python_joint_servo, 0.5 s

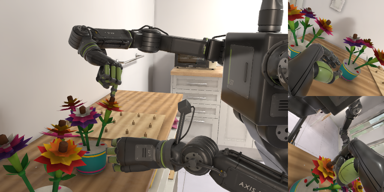R joints 98 20 -95 58 -30 95 66, 481 -32 232, -4 38 -93, -86 46 22, 0, tips 21 44 80, 17 49 125, 6 43 75, -10 40 66, -23 38 60. L joints -3 45 -12 127 43 -28 69, 447 141 130, 30 -87 -40, -95 -25 -16, 11, tips 15 -34 124, 21 -60 125, 4 -60 125, -12 -60 122, -28 -62 109. Torso joints 465. Base. Camera 442 786 419, -7 -97 -23, -100 7 1
right.servo_j([1.706, 0.342, -1.659, 1.008, -0.519, 1.665, 1.147])
right.gripper.move(0.000)
right.move_thumb(0.021, 0.044, 0.080)
right.move_index(0.017, 0.049, 0.125)
right.move_middle(0.006, 0.043, 0.075)
right.move_ring(-0.010, 0.040, 0.066)
right.move_little(-0.023, 0.038, 0.060)
left.servo_j([-0.061, 0.779, -0.209, 2.219, 0.756, -0.489, 1.198])
left.gripper.move(0.011)
left.move_thumb(0.015, -0.034, 0.124)
left.move_index(0.021, -0.060, 0.125)
left.move_middle(0.004, -0.060, 0.125)
left.move_ring(-0.012, -0.060, 0.122)
left.move_little(-0.028, -0.062, 0.109)
torso.move(0.465)
base.move(0.000, 0.000, 0.000)

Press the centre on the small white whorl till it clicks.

right.servo_j([1.788, 0.335, -1.706, 1.051, -0.471, 1.505, 1.398])
right.move_index(0.018, 0.046, 0.124)
right.move_ring(-0.010, 0.040, 0.067)
left.servo_j([-0.066, 0.780, -0.207, 2.221, 0.755, -0.487, 1.197])
left.move_index(0.021, -0.059, 0.126)
